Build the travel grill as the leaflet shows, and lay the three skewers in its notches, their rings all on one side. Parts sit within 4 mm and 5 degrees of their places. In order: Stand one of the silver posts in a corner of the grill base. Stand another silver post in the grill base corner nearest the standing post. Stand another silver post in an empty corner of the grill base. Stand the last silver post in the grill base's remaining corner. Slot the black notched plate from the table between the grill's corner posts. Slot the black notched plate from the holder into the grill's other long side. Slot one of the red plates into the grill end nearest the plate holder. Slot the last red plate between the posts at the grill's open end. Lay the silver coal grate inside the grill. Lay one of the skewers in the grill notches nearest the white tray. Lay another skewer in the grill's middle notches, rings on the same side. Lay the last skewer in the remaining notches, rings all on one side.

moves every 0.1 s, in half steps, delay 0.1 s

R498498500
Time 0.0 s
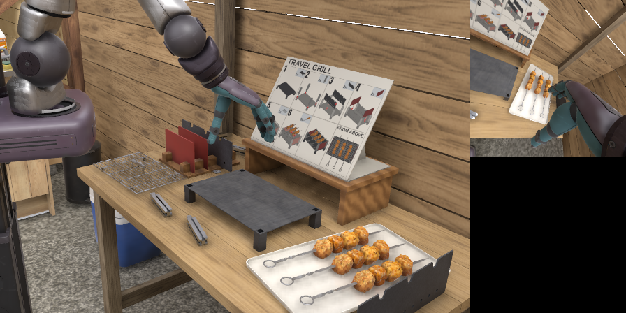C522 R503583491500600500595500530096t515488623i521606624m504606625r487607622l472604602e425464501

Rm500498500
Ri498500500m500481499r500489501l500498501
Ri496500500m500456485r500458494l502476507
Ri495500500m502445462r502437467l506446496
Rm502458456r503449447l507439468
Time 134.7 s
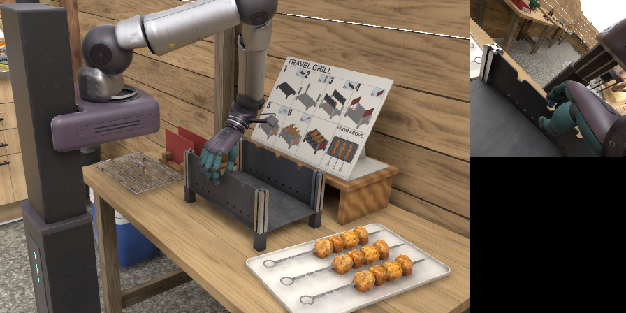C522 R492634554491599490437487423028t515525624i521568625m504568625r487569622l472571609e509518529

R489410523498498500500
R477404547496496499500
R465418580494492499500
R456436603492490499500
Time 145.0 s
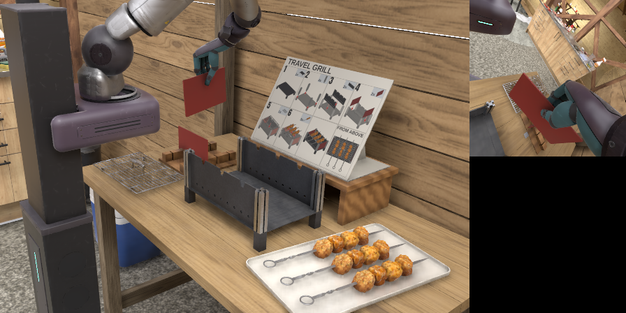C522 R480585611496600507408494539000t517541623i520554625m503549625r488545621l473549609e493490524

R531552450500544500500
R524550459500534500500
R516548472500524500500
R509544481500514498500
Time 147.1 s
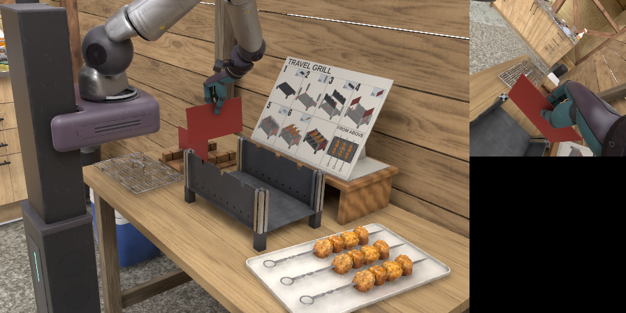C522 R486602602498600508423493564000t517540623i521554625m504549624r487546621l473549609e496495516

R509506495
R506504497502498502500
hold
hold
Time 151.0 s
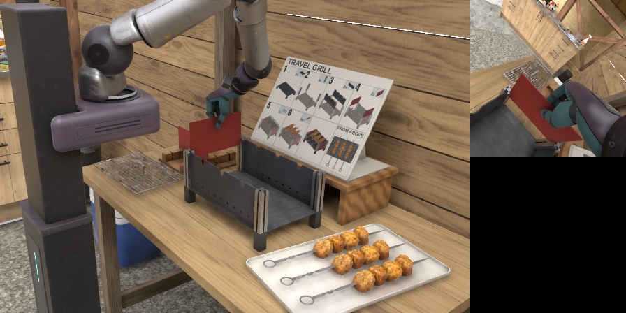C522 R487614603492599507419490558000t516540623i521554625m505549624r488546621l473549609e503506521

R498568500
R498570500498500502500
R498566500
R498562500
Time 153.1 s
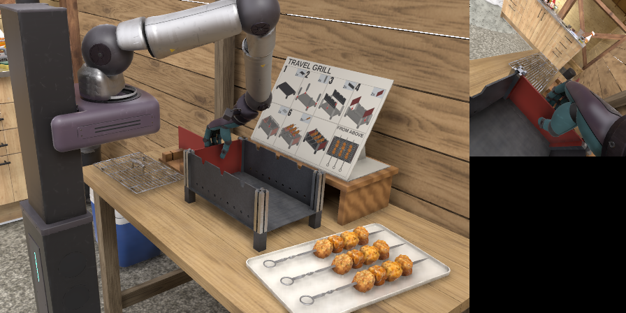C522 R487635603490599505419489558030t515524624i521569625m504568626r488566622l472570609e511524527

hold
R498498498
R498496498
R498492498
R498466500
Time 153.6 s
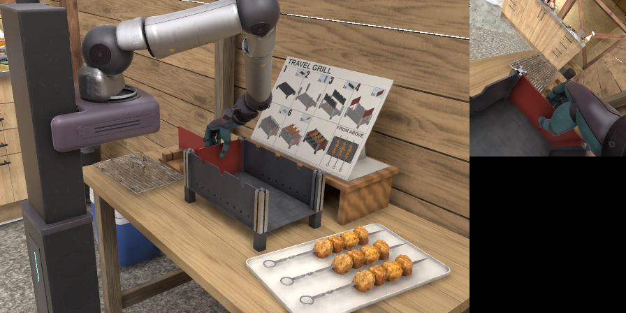C522 R487635603490599505419489558029t515525624i521568625m504569626r488568622l472571609e511523526

R499438504500502500500
R505414525500512498500
R511406552498528500500
R519416585498544500500
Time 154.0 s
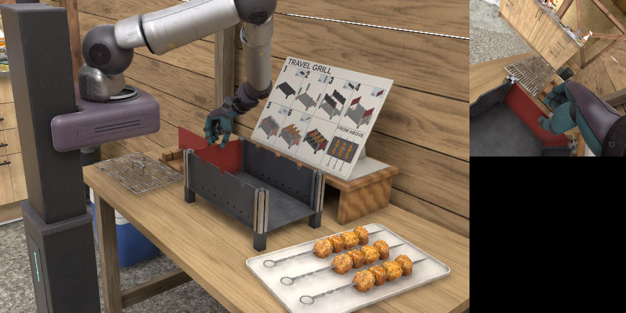C522 R488625605491599506421489561029t515525624i521568625m504569626r488568622l472571609e509518525

R521434610498558500500
R520450622500566498500
R516462623500570498500
R506470618500572498500
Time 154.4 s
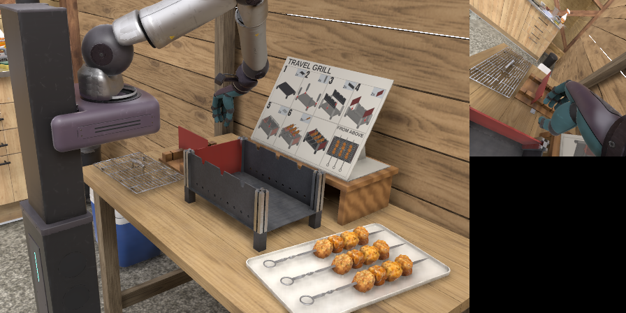C522 R492614625494600507448491585029t515525624i521568625m504569626r488568622l472571609e505507534

R497476611500572498500
R484484601500572498500
R471494591500572498500
R459502581500572498500
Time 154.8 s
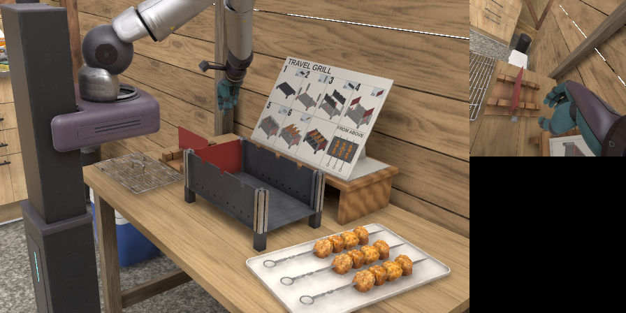C522 R490611643497600508486492599029t515525624i521568625m504569626r488568622l472571609e498499550

R446510571500572498500
R433518560500572498500e406466630
R427524551498570498500e398480629
R420528540498568498500e398494623
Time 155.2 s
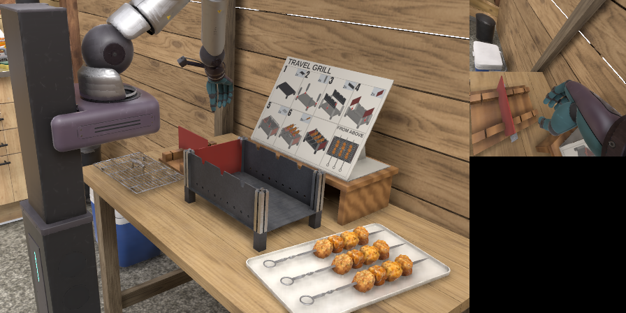C522 R481614655500600508527492596029t515525624i521568625m504569626r488568622l472571609e484493571

R419532531499564496500
R422538524499558496500
R431544517498550498500
R450550509498534498500
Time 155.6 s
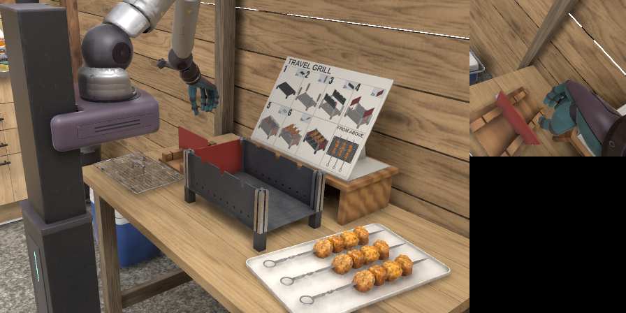C522 R468620660504600506557493582029t515525624i521568625m504569626r488568622l472571609e470495589

R471556502498520498500
R486552498
R494542497
R498526498
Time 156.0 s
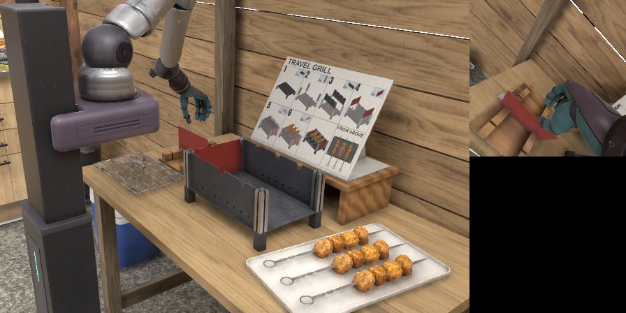C522 R465628661505600505564493576029t515525624i521568625m504569626r488568622l472571609e468503596

hold
hold
hold
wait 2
R501498496
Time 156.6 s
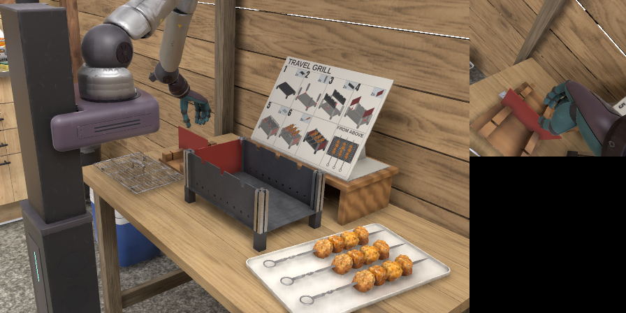C522 R465630661505600505564493576029t515525624i521568625m504569626r488568622l472571609e469504597

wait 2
R500524498
R498548502502500502500
R498564502
R498564502
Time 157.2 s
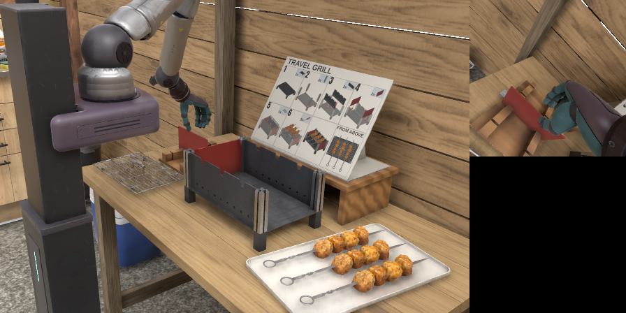C522 R465635661505600505564493576029t515525624i521568625m504569626r488568622l472571609e469507598

R498552498
R498540498
R498524498
hold
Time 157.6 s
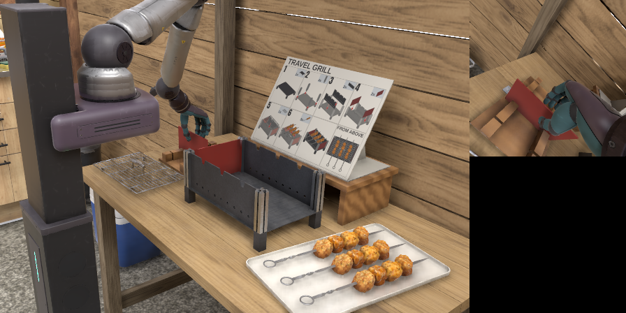C522 R464644662504600506564493576029t515525624i521568625m504569626r488568622l472571609e471516602

hold
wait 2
R500498498500502500500t500505500i500495500m500494500r500495500l500495500
R500500498
Ri500495500m500494500r500495500l500495500
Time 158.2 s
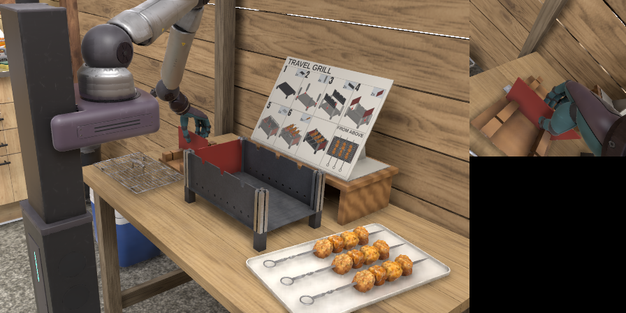C522 R464645662504600506564493576027t515526624i521568626m504567626r488568622l472570610e471517602

Rt500504501i500494500m500494500r500494500l500494500
R500500498t500503500i500495500m500494500r500495500l500494500
Rt500504500i500494500m500494500r500494500l500494500
R498502498t500506500i500494500m500494500r500494500l501494500
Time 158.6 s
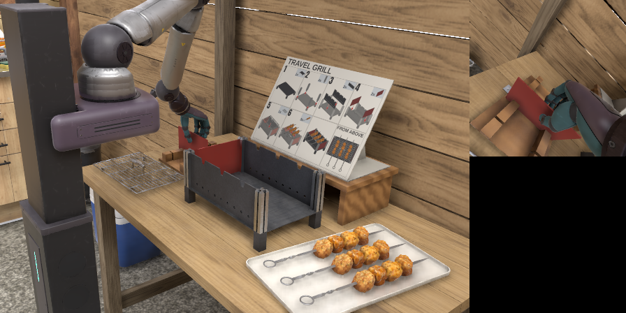C522 R464645662504600505565493576014t515531625i521560626m504559626r488560622l472562610e471517602

Ri500494500m500494500r500494500l501494500
Rt500505500i500494500m500495500r500494500l500494500
R500500498t500506499i500495499m500497499
Rt500508498i500495498m500498499r500494500l500494499
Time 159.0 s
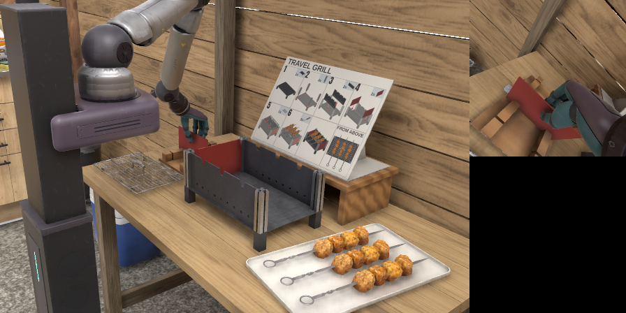C522 R464645662504600505565493576002t515536625i521554626m504552626r488553622l472555610e471518603

R500502498t502522491i499488495m500494497
Rt504535482i498481490m501491495
Rt505537479i498478489m501490494
Ri497476488m501488494r501493496
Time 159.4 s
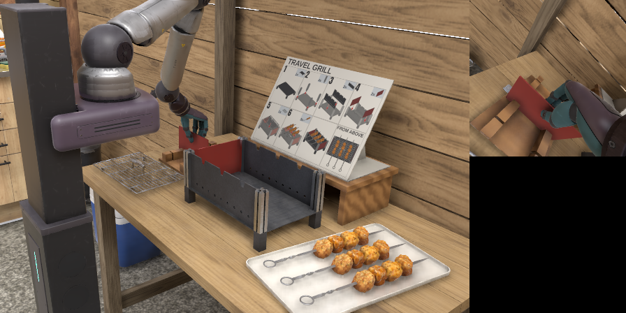C522 R464646662504600505565493576000t516540624i521553626m504550625r487548622l472549609e471518603

hold
Rt504535480
Rr502495497
R498480498e503488492
R498448498
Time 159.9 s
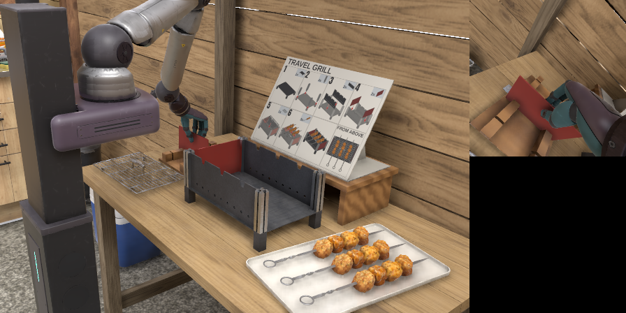C522 R464646662504600506565493576000t516540624i522553626m504550625r487547622l472549609e471518602

R501410496
R501378492
R508368483498504498500
R516380468498510500500
